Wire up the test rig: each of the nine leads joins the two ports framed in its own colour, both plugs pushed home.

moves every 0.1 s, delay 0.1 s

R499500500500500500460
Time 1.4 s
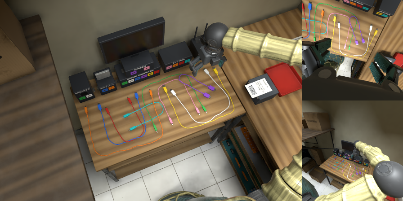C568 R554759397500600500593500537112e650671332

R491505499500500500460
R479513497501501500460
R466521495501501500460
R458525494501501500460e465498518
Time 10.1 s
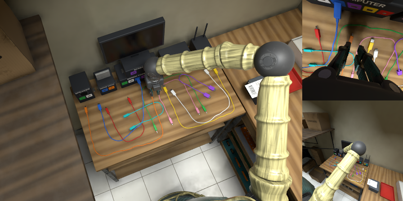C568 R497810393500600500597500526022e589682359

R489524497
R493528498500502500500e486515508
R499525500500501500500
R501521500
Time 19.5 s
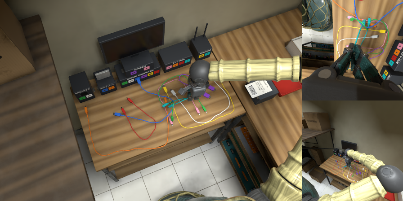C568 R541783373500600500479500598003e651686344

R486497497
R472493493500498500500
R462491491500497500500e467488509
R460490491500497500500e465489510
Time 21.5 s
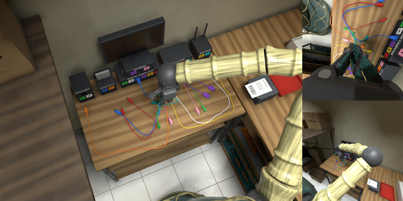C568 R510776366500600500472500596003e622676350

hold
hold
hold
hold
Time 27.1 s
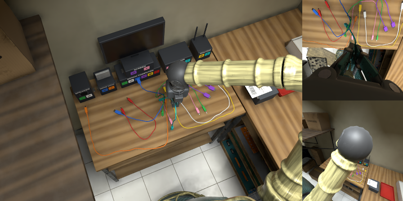C568 R519761358500600499599500512003e618647319

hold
R496504500501486500500
R492508500500471500500e504516522
R489512502500461500500e505524531
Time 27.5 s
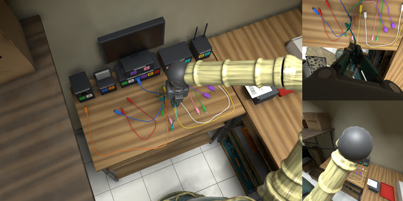C568 R518761358500600500598500519003e618648320

R488514503500455500500e505527534
R487515501500453501500e503528534
R486516500500452501500e500528532
R486517500500452500500e497528531
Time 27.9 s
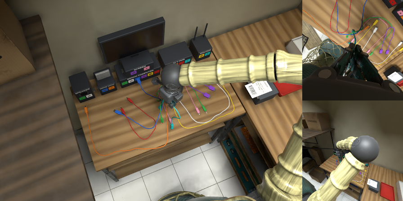C568 R513767359500600500567500574003e619658334

R484520500500455500500e493528529
R480527500500462501500
R476534499500469501500
R475537498500474500500
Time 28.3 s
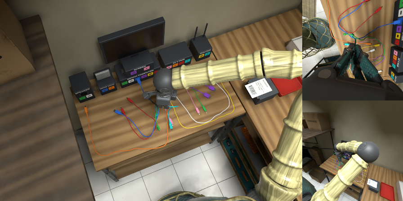C568 R506776359500600500507500600003e615670347

R478537498500477500500e474523523
R495534502500484501500
R515531507500492501500
R527528509
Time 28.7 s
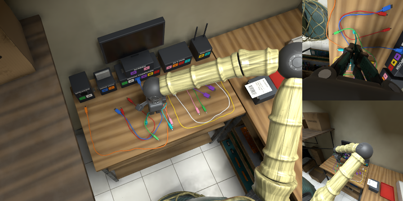C568 R498792359501600500474500596003e605679356

R529526509500499500500e522514506
R525527508500498500500e519516507
R521530507500498500500e513515507
R516530505500497500500e506514507
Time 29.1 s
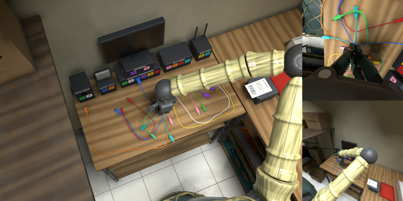C568 R511806364500600500470500595003e615688360

R511529502500497499500e500514508
R498521498
R486512494
R480505492
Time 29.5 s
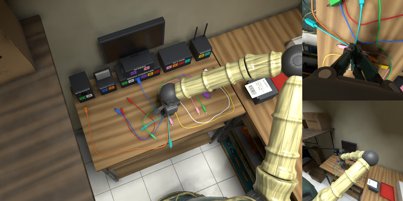C568 R513817364500600499467501594003e610691363

R481503492
R488501495
R496500498500499501500
hold
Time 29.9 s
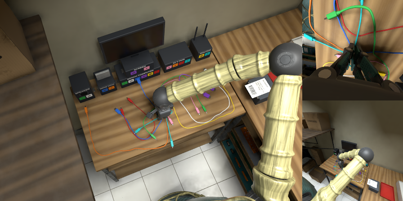C568 R507818361501600500467501594003e605691363

hold
hold
R497487498e503496497
R494473496e505489493
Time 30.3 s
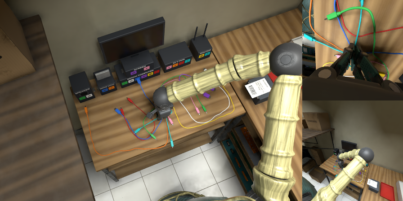C568 R507818361500600500466500594003e605691363

R492465494e504485491
R490463493e503484490
R487462492e500484490
R485462491e497484489
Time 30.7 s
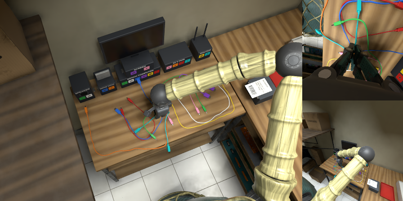C568 R503804359500600500466500594003e607685360

R485460491e497483489
R487459492e500484489
R495455496e508484487
R502452500e516486486
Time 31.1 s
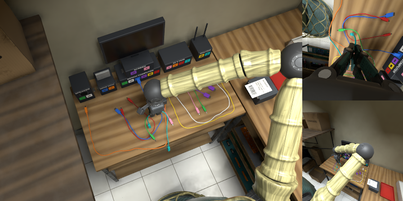C568 R497787355500600500466500594003e606678355

R509450504e522488486
R514452508e526489487
R522459516e531495489
R530468524e535501491
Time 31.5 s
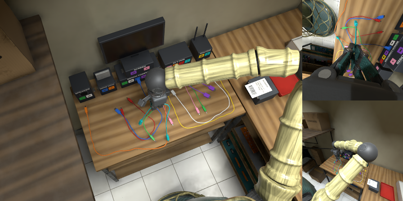C568 R502763358499600500466500594003e619672348

R536481531e536508495
R538491534e535512498
R538497535e533514498
R539499536e532515498
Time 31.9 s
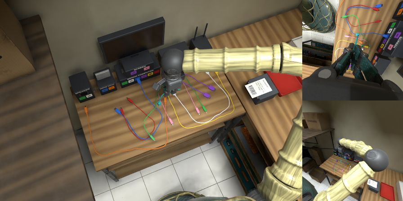C568 R516756369499600499466501594003e631675346

R540499536e531515497
R539498536e529515497
R538499535e526515497
R538498536e524514497
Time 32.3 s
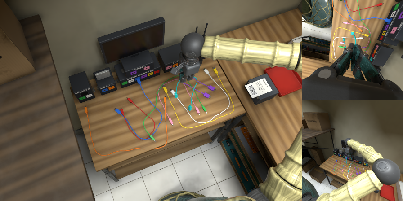C568 R533755385499600499466501594003e645682345

R538499536e522513496
R539499536e521514496
R539498536e519514497
R537498534e516512498
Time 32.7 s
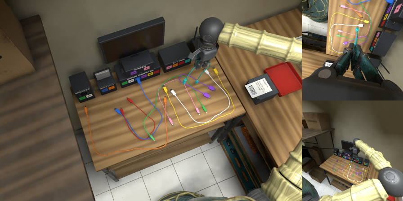C568 R550755401499600499466501594003e656689344

R531499530e512510498
R524499523
R512499512
R503499503
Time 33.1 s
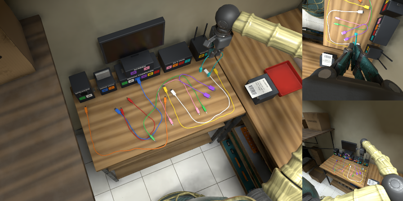C568 R565754414500600499466501594003e661694343

hold
hold
hold
hold
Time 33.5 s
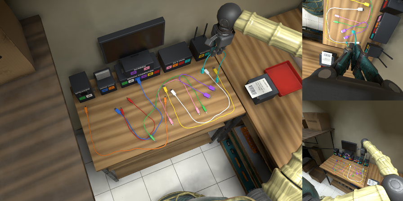C568 R565754414500600500466500594003e661693343

hold
hold
hold
hold
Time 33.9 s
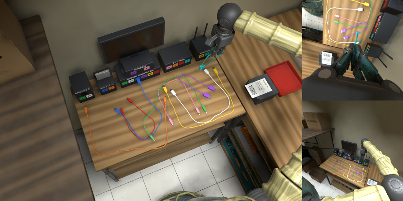C568 R565754414500600500466500594003e661693343

hold
hold
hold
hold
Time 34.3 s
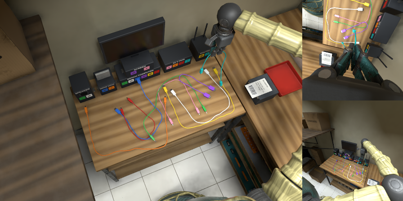C568 R565754414500600500466500594003e661693343

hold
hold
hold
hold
